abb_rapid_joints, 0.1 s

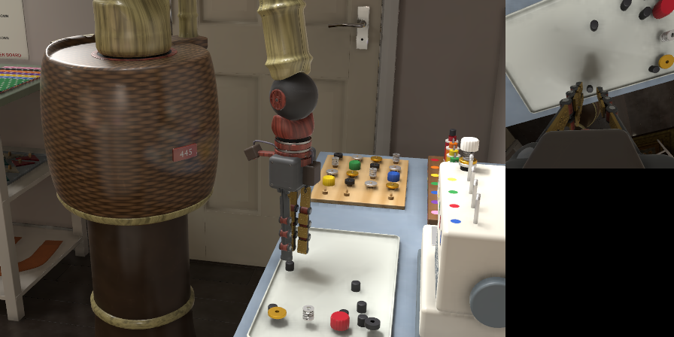R joints -1 31 49 89 -1 12 -17, 507 9 53, 1 0 -100, 33 -94 1, 29. Torso joints 363. Base. Camera 1300 -800 608, -70 63 -34, 67 74 -1
MoveAbsJ [-1.1,30.6,48.6,88.5,-1.1,11.7,-17.2], vmax, fine, tool0;
g_MoveTo 29.1;
Set_torso [363.2];
Set_base [0.0,0.0,0.0];

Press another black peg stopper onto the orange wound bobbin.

MoveAbsJ [-1.1,31.9,48.8,87.5,-1.3,11.1,-16.9], vmax, fine, tool0;
Set_base [0.0,0.2,0.0];
